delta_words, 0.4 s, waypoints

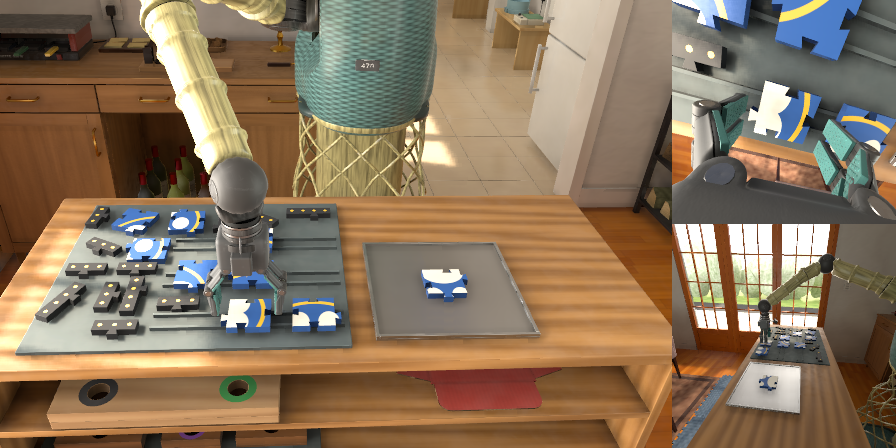R -136 668 797, 0 100 1, 100 0 5, 94. Base. Camera 725, 1 53 85, 100 -2 0

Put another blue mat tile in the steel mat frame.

R left 3 down 4 near 1 ccw 1 B500500500
